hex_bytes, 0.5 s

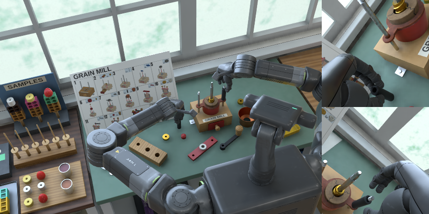R 177 1195 1096, 0 100 0, -35 0 94, 34, tips 15 22 124, 24 72 126, 6 72 125, -10 40 66, -21 39 60. L -13 1328 1036, 3 100 1, -25 2 -97, 9, tips 14 -34 124, 24 -57 125, 6 -58 125, -10 -43 56, -22 -42 51. Base. Camera 1387, -5 77 64, 100 7 0

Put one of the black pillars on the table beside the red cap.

7F080A9238117EA7FFC7C7FF85680080177D7FA8007A38018008008008008008007FA8018028038027E4E297EE8A082B81179B81E8017BF812800800800800800800800800800
